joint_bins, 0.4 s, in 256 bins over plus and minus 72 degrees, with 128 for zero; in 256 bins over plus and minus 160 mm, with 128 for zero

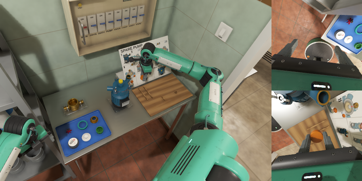R joints 70 75 -64 96 -95 97 147, 546 -528 191, 0 0 -100, 80 -60 0, 37. L joints 86 36 -82 97 -93 96 -119, 608 155 205, 0 0 -100, 0 -100 0, 110. Torso joints 634. Base. Camera 155 158 996, 34 -54 -77, -78 -62 9

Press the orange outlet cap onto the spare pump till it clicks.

138 108 130 113 123 139 131 62 128 128 128 128 128 128 128 255 128 128 128 128
